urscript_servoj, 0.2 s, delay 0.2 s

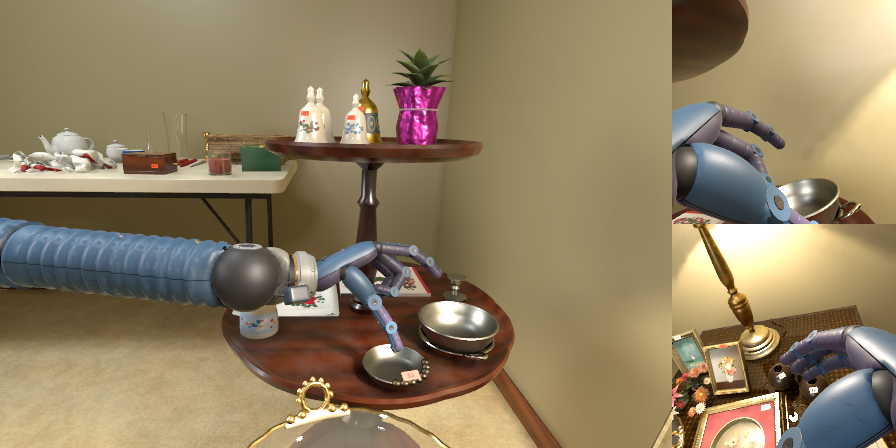R joints 46 23 -31 136 32 -87 95, 609 23 258, 11 82 -56, 96 -23 -15, 116, tips 15 -27 139, 23 111 142, 6 111 142, -11 111 137. L joints -4 62 9 108 -20 -27 111, 725 665 99, 80 -9 -59, -54 -53 -65, 71, tips 15 17 141, 15 -104 143, 7 -34 80, -8 -32 71. Torso joints 170. Camera 596 189 344, 4 97 -25, 100 -3 1
servoj([0.7954, 0.3970, -0.5383, 2.3782, 0.5657, -1.5189, 1.6548]) # right
rq_move(0) # right
set_thumb([0.015, -0.027, 0.139]) # right
set_index([0.023, 0.111, 0.142]) # right
set_middle([0.006, 0.111, 0.142]) # right
set_ring([-0.011, 0.111, 0.137]) # right
servoj([-0.0706, 1.0772, 0.1584, 1.8906, -0.3557, -0.4628, 1.9377]) # left
rq_move(99) # left
set_thumb([0.015, 0.017, 0.141]) # left
set_index([0.015, -0.104, 0.143]) # left
set_middle([0.007, -0.034, 0.080]) # left
set_ring([-0.008, -0.032, 0.071]) # left
set_torso([0.170])

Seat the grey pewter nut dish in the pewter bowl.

servoj([0.7993, 0.3955, -0.5385, 2.3779, 0.5664, -1.5217, 1.6553]) # right
servoj([-0.2211, 1.0378, 0.2703, 1.9544, -0.3547, -0.3939, 1.9826]) # left
rq_move(152) # left
set_thumb([0.015, 0.000, 0.143]) # left
set_index([0.015, -0.087, 0.142]) # left
set_ring([-0.009, -0.031, 0.071]) # left
set_torso([0.169])
